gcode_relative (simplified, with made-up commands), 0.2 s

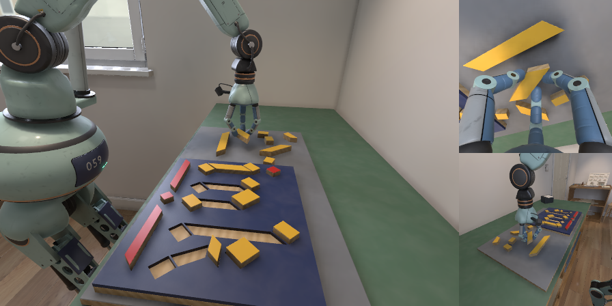R 470 166 59, 1 0 -100, 81 59 1, 26, tips 0 -26 147, 15 10 146, -14 10 146. Base. Camera 514 -565 324, -10 90 -43, 99 12 2

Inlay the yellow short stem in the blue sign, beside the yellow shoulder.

G91 G1 X-3.3 Y-34.7 Z8.1 A0.7 B0.0 C5.1 S10.4
M100 (index) 0.3 -1.1 -0.2
